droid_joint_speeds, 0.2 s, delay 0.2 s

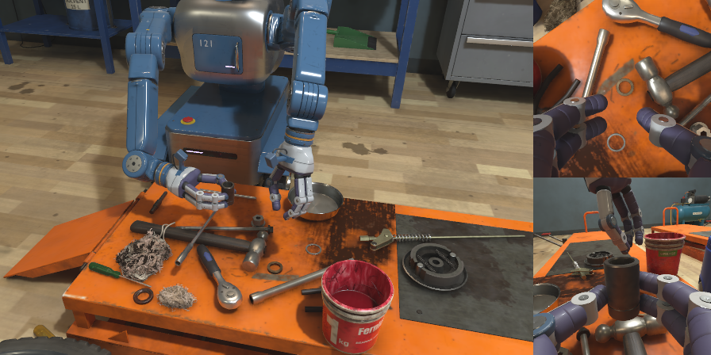R joints 97 -18 54 111 -69 -50, 662 171 306, 20 98 -7, 98 -20 0, 22, tips 0 -19 144, 12 20 146, -12 20 146. L joints 124 14 62 3 -47 40, 705 315 324, 25 -11 -96, -59 -81 -6, 26, tips 0 22 146, 12 -21 146, -12 -22 146. Torso joints 73. Camera 1471 439 885, -83 -18 -53, -22 98 1

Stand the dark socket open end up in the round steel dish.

[0.00, 0.00, 0.00, 0.00, 0.00, 0.00, 0.95, 0.000, 0.000, 0.000, 0.000, 0.000, 0.000, 0.000, 0.000, 0.000, 0.09, -0.49, -0.19, 0.10, -0.65, 1.05, 0.79, 0.000, 0.000, 0.000, 0.000, 0.000, 0.000, 0.000, 0.000, 0.000, 0.000]
